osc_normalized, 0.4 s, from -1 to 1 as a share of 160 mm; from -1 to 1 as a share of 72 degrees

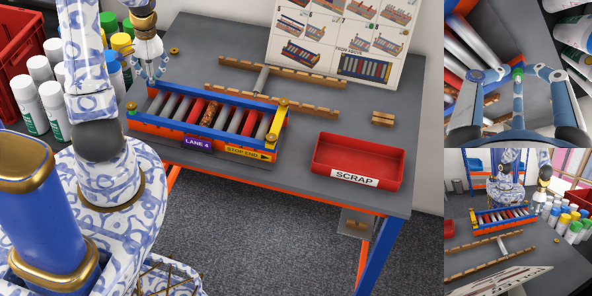R 467 102 86, -1 0 -100, 87 49 -1, 30, tips 0 -23 147, 20 11 146, -19 11 146. Base. Camera -529 -518 1077, 61 25 -75, 36 -93 -1

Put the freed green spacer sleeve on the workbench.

[0.000, 0.000, 0.000, 0.000, 0.000, 0.000, 0.80, 0.000, 0.042, 0.000, -0.031, -0.016, 0.000, 0.031, -0.016, 0.000, 0.000, 0.000, 0.000]
